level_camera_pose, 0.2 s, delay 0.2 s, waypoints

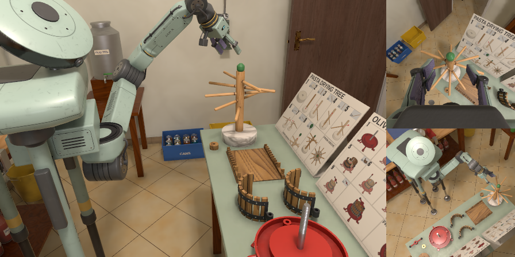R 127 226 1111, 50 74 45, 67 0 -74, 70. Base. Camera 648, -2 45 89, 100 5 0
R532557528550574545567500426070 B500500500

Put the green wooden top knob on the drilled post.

R532556528549574545567500426070
